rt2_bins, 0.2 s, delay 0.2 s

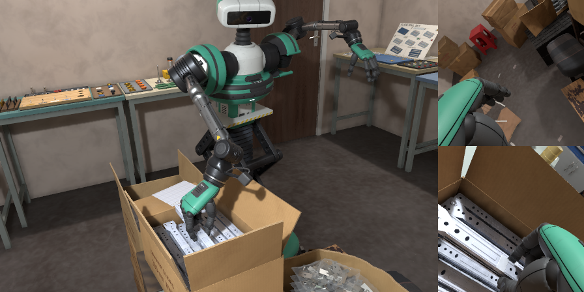R 547 -586 913, 1 1 -100, -11 -99 -1, 9, tips 16 31 124, 15 64 126, 7 45 63, -10 43 56, -22 42 51. L 321 398 1109, -1 0 -100, -99 17 1, 96, tips 15 12 123, 21 -106 124, 4 -106 125, -13 -107 122, -28 -104 102. Base. Camera 1198 -974 1483, -75 53 -40, 60 80 -5

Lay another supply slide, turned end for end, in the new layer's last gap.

0 127 128 117 128 128 128 255 128 128 128 128 128 128 128 128 128 128 128 128 128 128 128 128 128 118 128 128 128 0 128 128 128 128 128 128 128 128 128 128 128 128 128 128 128 128 128 128
